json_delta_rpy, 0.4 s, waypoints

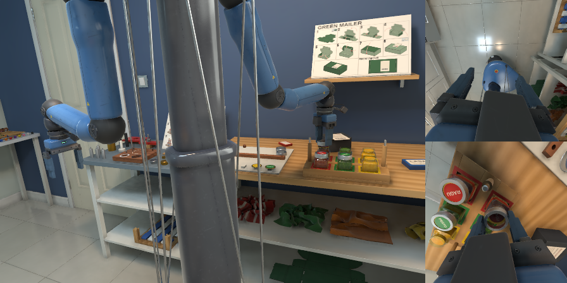R 187 -661 919, 0 1 -100, 100 -5 0, 51. L 345 375 945, 0 0 -100, 52 -86 0, 94. Base. Camera -803 215 1284, 91 -33 -26, -36 -93 -7

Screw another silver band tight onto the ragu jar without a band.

{"right": {"position": {"x": 1.8, "y": -2.0, "z": -9.4}, "rotation": {"roll": -0.1, "pitch": 0.0, "yaw": 0.0}, "grip": 0.47}, "left": {"position": {"x": 0.0, "y": 0.1, "z": -0.1}}}
